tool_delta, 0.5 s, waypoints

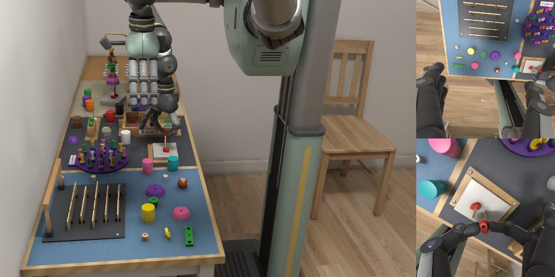R -111 648 1330, 1 100 -5, -74 4 67, 11, tips 0 -17 128, 23 90 138, 0 12 131, -23 91 138. L -139 385 1029, 0 100 0, -15 0 99, 126, tips 0 76 145, 23 -74 147, 0 -74 147, -23 -74 147. Base. Camera 723, 2 44 90, 100 -5 0

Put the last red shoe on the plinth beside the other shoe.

R500500515500501499489t500502499i500500500m500496498r500500500 L500500500 B500500500
